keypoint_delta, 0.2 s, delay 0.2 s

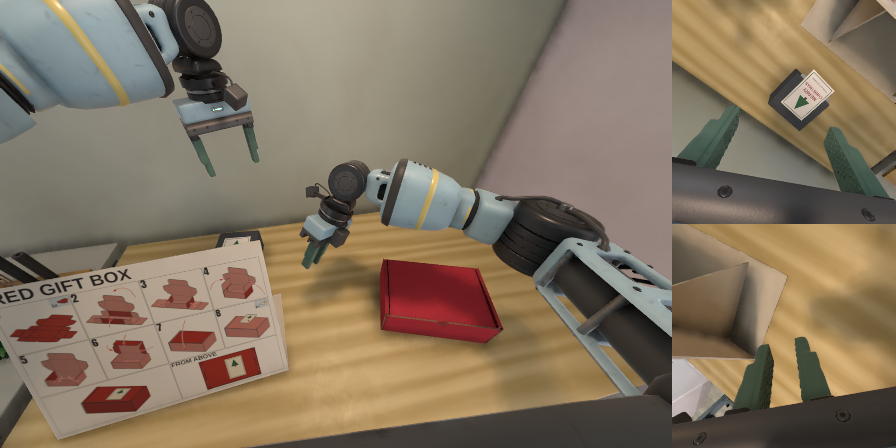R -56 413 322, -40 89 -21, 54 42 73, 22. L -210 221 423, 1 100 0, -79 1 -61, 80. Base. Camera 574, 0 68 73, 100 0 0

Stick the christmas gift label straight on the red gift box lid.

R501500500499500500499500500 L501499500500501499500501499 B504509505
